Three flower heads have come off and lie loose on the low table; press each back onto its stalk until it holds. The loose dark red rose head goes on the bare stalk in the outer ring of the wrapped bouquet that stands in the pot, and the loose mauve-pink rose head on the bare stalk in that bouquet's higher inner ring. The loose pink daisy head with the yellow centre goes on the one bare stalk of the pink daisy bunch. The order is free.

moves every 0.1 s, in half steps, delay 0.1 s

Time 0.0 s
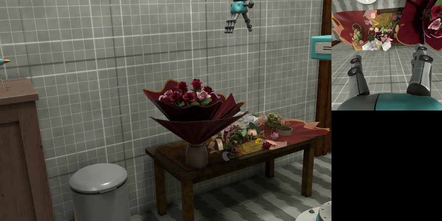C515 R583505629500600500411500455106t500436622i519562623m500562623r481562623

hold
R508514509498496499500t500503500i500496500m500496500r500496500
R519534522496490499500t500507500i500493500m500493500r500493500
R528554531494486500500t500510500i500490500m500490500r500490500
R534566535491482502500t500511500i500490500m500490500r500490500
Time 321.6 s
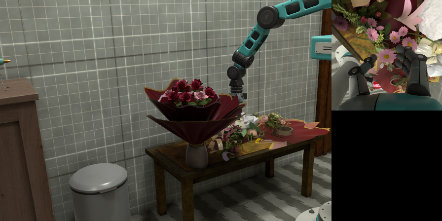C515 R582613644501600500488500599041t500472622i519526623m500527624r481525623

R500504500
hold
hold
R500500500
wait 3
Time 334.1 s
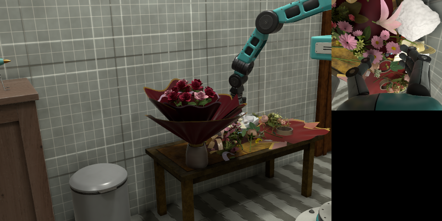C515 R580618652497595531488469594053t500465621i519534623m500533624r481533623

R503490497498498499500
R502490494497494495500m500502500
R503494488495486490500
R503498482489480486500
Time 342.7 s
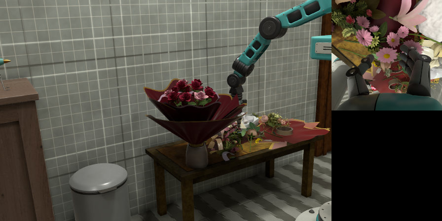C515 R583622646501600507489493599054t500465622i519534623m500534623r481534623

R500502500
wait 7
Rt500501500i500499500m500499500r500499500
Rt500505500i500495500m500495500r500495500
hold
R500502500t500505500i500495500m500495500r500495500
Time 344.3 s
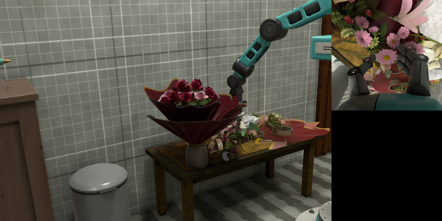C515 R582623646501600507489493599046t500469622i519528623m500530623r481528623

Rt500508499i500496500m500494500r500496500
Ri500496499m500493499
Rt500507499m500491499r500496500
Ri500497499r500497499
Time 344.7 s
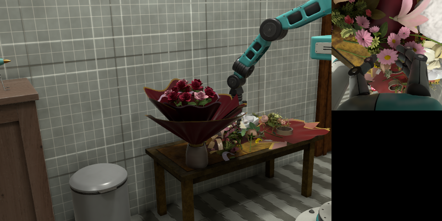C515 R582623646501600507489493599044t500472622i519526623m500531623r481526623

Rt500505499i500499500m500493499
Rt500504500m500495500r500499500
Rt500502500i500501501r500501501
Rm500496500
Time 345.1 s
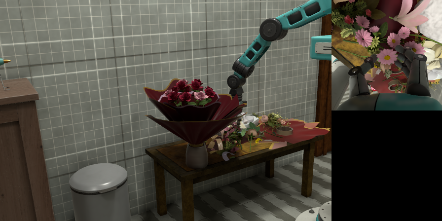C515 R582623646501600507489493599042t500473622i519524623m500529623r481524623

Rt500501499r500501500
Ri500501500m500497500
hold
Rt500501500r500501500
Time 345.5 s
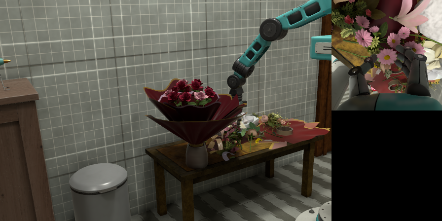C515 R582623646501600507489493599042t500472622i519525623m500529624r481525623

hold
Rm500497499
hold
R500492500
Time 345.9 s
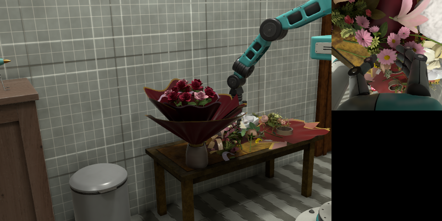C515 R582623646501600507489493599042t500472622i519526623m500529624r481526623

R500482500
R500478500t500502500m500497500
R498476499501498502500
R496478499503496505500r500499500
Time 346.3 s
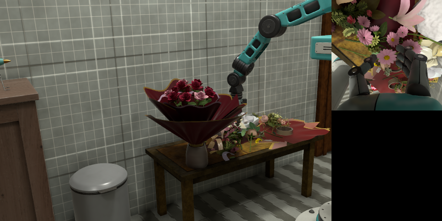C515 R582620646501600507489493599042t500472622i519526623m500528623r481526623

R496478499502494507500
R497482497502494509500
R495486496502494509500t500501500m500498500
R497492497502494509500r500501500
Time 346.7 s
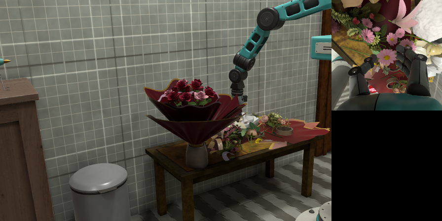C515 R582616646496600509485491598041t500472622i519526623m500528623r481525623

R499496498500496506500
R498498499501498504500
hold
hold
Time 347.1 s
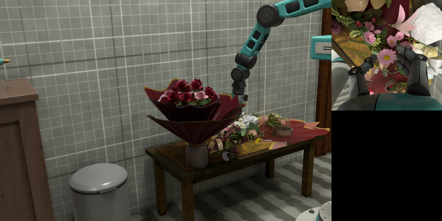C515 R581614645490599510483489598042t500472622i519526623m500528624r481526623

hold
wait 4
R500506500
R499512502
R499516502
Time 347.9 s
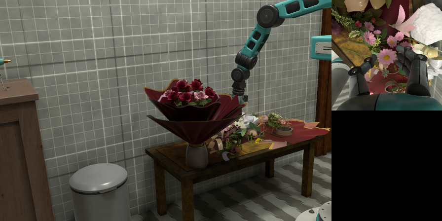C515 R581615645490599509483489598042t500472622i519526623m500528624r481526623

R499516502
R500516500
R500514500
R500512500
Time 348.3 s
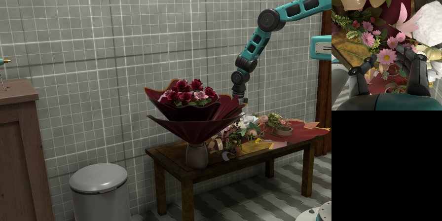C515 R581619646490599509483489598042t500472622i519526623m500528624r481526623

R500510500
R500506500
R498504499
R500506500
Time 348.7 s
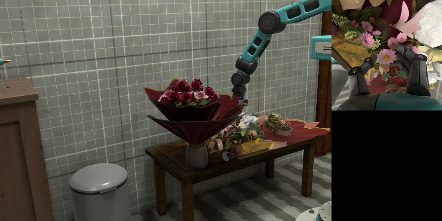C515 R581621646490599510483489598042t500472622i519526623m500528624r481526623

R500506500
hold
hold
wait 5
R500498500
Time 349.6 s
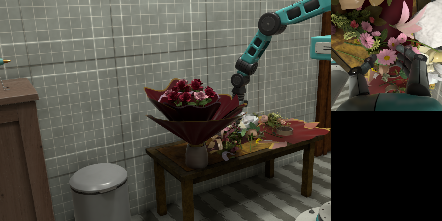C515 R581622646490599510483489598042t500472622i519526623m500528624r481526623

R500496500
R500496500
R500496500
R500496500
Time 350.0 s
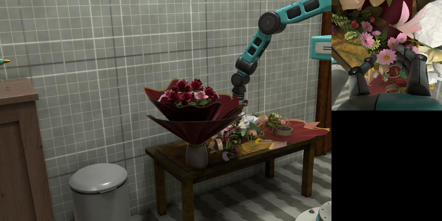C515 R581621646490599510483489598042t500472622i519526623m500528624r481526623

hold
hold
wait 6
R500494500
R500488500
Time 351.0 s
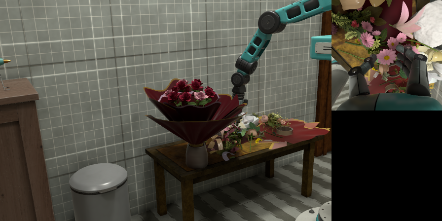C515 R581621646490599510483489598042t500472622i519526623m500528624r481526623

R500486500
R500484500
R500484500
R500486500
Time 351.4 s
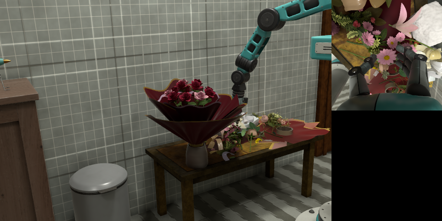C515 R581618646490599510483489598042t500472622i519526623m500528624r481526623

hold
R500498500
hold
hold
hold
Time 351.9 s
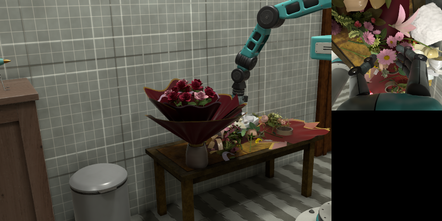C515 R581616646490599510483489598042t500472622i519526623m500528624r481526623

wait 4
R500508500
R500516500
R501518498
R500516500
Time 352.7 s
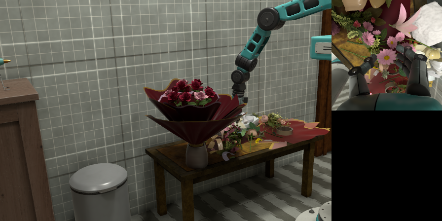C515 R581618645490599509483489598042t500472622i519526623m500528624r481526623

R500512500
R500510500
R500508500
R500508500
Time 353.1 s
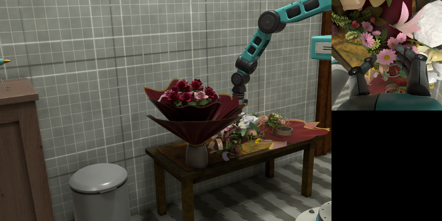C515 R581620645490599509483489598042t500472622i519526623m500528624r481526623

R500506500
R500504500
R500504500
hold
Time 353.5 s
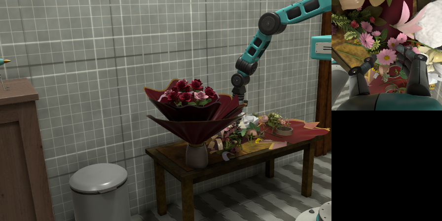C515 R581622646490599510483489598042t500472622i519526623m500528624r481526623

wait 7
Rm500499500
Rt500501500m500499500
Rt500499500i500501500m500501500
Rr500501500
Rt500498500i500502500m500502500r500502500
Rt500498500i500502500m500502500r500503500
Rt500495500i500505500m500505500r500505500
Rt500494500i500506500m500505500r500506500
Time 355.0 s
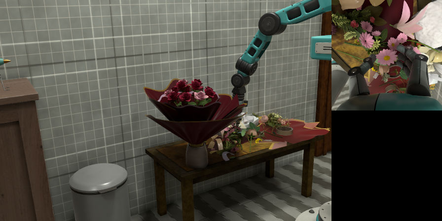C515 R581622646490599510483489598045t500470622i519527623m500530624r481528623

Rt500495500m500504500
Rt500497500m500501500
Ri500502500
hold
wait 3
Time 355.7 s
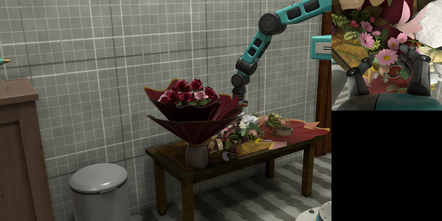C515 R581622646490599510483489598054t500465622i519533623m500534624r481533623

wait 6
R500494500
R500488500
R500482500
R499478502
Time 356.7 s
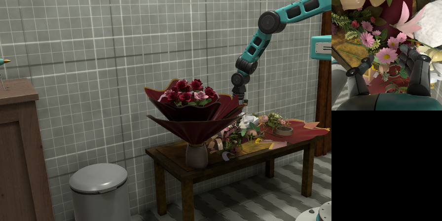C515 R581620645490599510483489598054t500465622i519533623m500534624r481533623

R499486502
R500496500
hold
hold
R499498502t500502500i500498500m500498500r500498500
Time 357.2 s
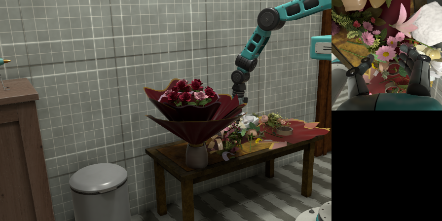C515 R581618646490599510483489598054t500465622i519533623m500534624r481533623

R498494506t500505500i500495500m500495500r500495500
R497492512t500509500i500491500m500491500r500491500
R497492518t500511500i500489500m500489500r500489500
R497496518t500503500i500499500m500499500r500499500
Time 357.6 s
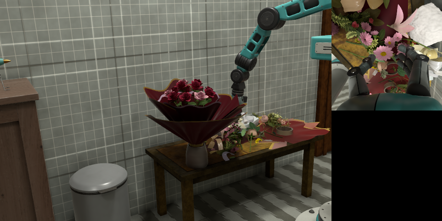C515 R580616647490599510483489598044t500470622i519528623m500529624r481528623

R497500516t500509498i500495499m500495499r500495499
R499504510t500502500i500498500r500499500
R498506506t500505500i500495500m500494500r500495500
R499508502t500501500i500499500m500499500r500499500
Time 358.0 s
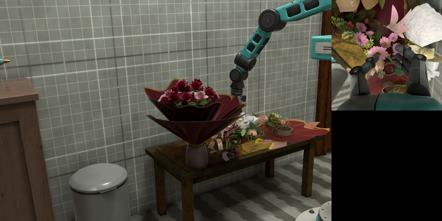C515 R580616650490599509483489598032t500476621i519523623m500524623r481523623

R500506500t500513497i500494499m500494499r500494499
R500504500t500501500i500499500m500498500r500499500
Rt500505499i500497500m500497500r500497500
Rt500497501i500500501m500500501r500500501
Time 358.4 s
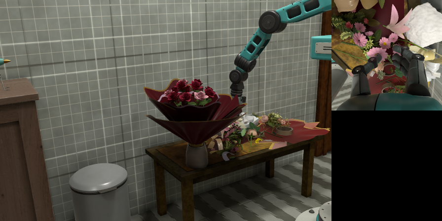C515 R580618650490599509483489598023t500482621i519520623m500520623r481520623

hold
hold
hold
Rt500498501
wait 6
Rt500499500
hold
R500504500
R500506500
R500508500
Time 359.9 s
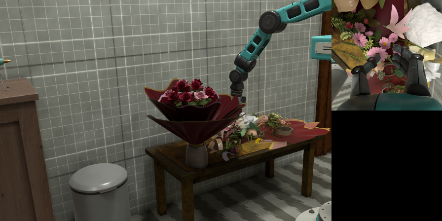C515 R579618651490599509483489598026t500479621i519520624m500520624r481520624

R500510500
Rt500498501
hold
hold
R501504498
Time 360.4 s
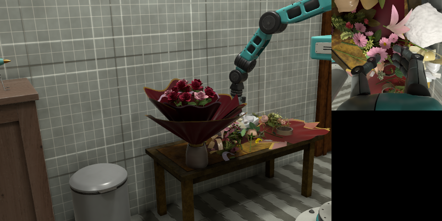C515 R579618651490599509483489598025t500480621i519520624m500520624r481520624

R501498498
R501488498t500497502
R502478501
R502468501t500501500
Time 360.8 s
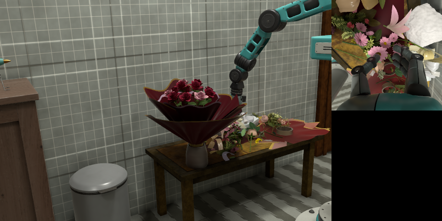C515 R580616650490599509483489598027t500478622i519520624m500520624r481520624

R504462501
R502476499
hold
R500498500
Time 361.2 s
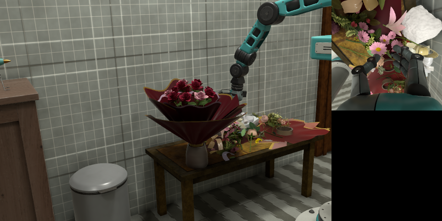C515 R580610650490599510483489598026t500478622i519520624m500520624r481520624

hold
hold
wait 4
R500502494t500500499
R500506487t500496500i500504500m500504500r500504500
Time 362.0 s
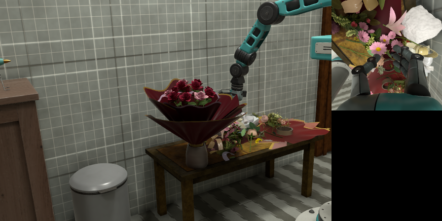C515 R580610650490599510483489598026t500479622i519520624m500520624r481520624

R501510484t500492500i500508500m500507500r500507500
R503516484t500489500i500511500m500511500r500511500
R500520485t500488500i500512500m500512500r500512500
R499522489
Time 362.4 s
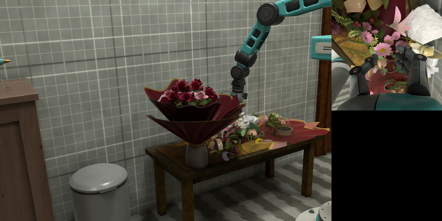C515 R581613647490599510483489598040t500472622i519527624m500527624r481527624

R500522494
R501520498
R501518498
R500518500
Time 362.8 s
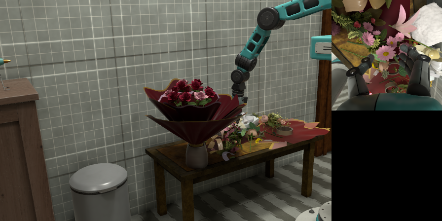C515 R580618645490599509483489598053t500465622i519534624m500534624r481534624

R500516500
R500514500
R500510500
R500506500
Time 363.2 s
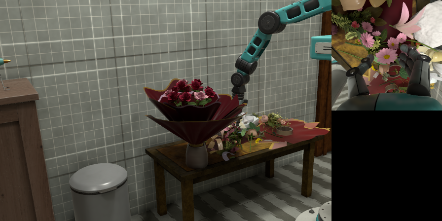C515 R580621645490599509483489598054t500465622i519534624m500534624r481534624

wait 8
Rt500503500i500497500m500497500r500497500
Rt500505500i500495500m500495500r500495500
hold
Rt500502500i500499500m500499500r500499500
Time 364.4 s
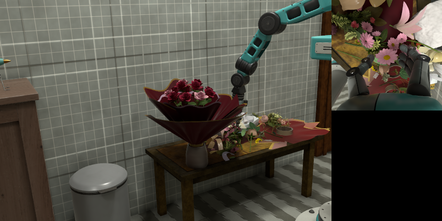C515 R580621645490599510483489598051t500466622i519532624m500532624r481532624

Rt500504499i500498499m500497499r500498499
Rt500505499i500498499r500498499
Ri500497499m500496499r500497499
Rt500505500
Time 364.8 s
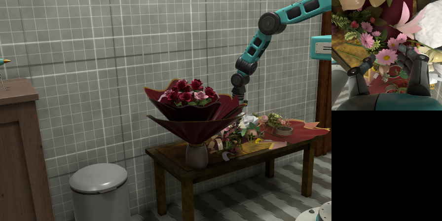C515 R580621645490599510483489598046t500469622i519529623m500530623r481529623

Ri500498500m500495500r500498500
hold
Ri500498500m500494499r500498500
Rt500504499
hold
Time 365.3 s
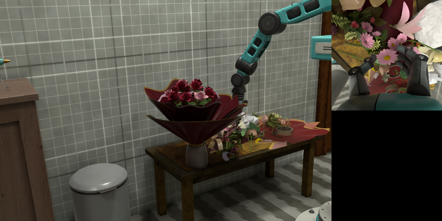C515 R580621645490599510483489598044t500471622i519526623m500530623r481526623

Rt500503499m500496499
Rt500502500m500496500
Rt500501500i500501500m500497500r500501500
hold
Rt500501500
hold
Rm500496500
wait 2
R500498500
R500496500m500497499
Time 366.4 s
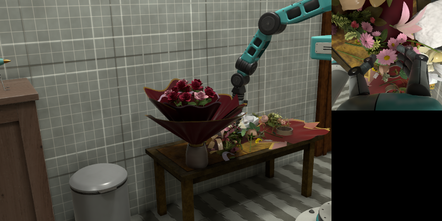C515 R580621645490599510483489598043t500471622i519527623m500529624r481527623

R500496500
hold
Rm500498500
hold
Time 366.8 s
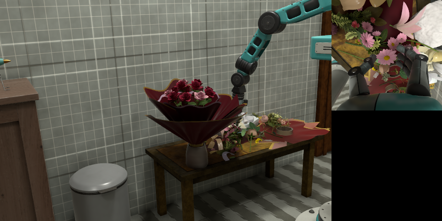C515 R581621645490599510483489598043t500471622i519527623m500529623r481527623

hold
hold
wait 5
R502498501
R502496501
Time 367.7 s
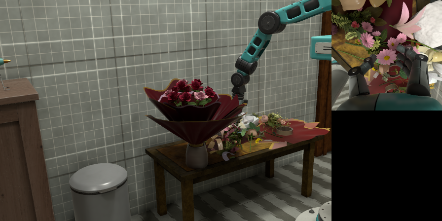C515 R580621645490599510483489598043t500471622i519527623m500529623r481527623

hold
hold
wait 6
R500496500
R500494500
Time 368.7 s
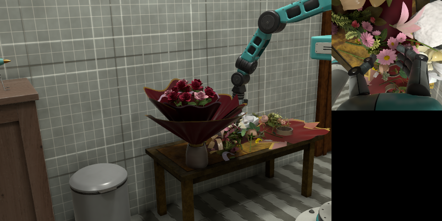C515 R581620645490599510483489598042t500471622i519527623m500529623r481527623

R500492500
R500494500
Rt500501500
hold
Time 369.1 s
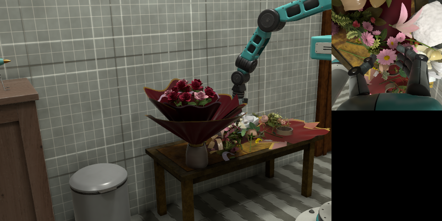C515 R581619646490599510483489598042t500471622i519527623m500529623r481527623

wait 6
R500484500
R500470500
R499460502
R500456500
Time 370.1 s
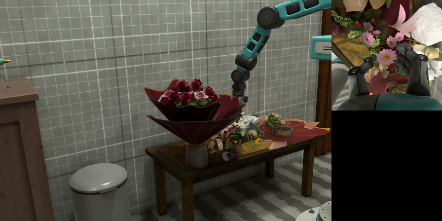C515 R581615646490599510483489598042t500471622i519527623m500529623r481527623

R500460500
R500470500
hold
R500500500
